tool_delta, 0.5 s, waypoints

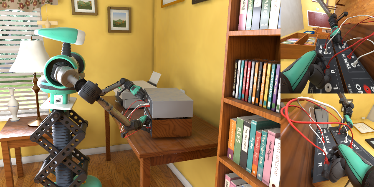R 64 560 1497, 72 56 40, -14 -45 88, 10, tips 18 29 107, 18 63 109, 7 44 66, -10 42 58, -22 41 53. L 30 431 1700, 73 68 -7, -11 22 97, 1, tips 17 -34 107, 19 -57 107, 7 -45 64, -11 -43 57, -22 -42 51. Base. Camera 1380, 0 22 98, 100 0 0

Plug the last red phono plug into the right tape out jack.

R500500500500500500501t499500500i500502500m500499508r500498506l501499505 L498501503500500500499t501493497i500505498m500500500r500500500l500500499 B500500500
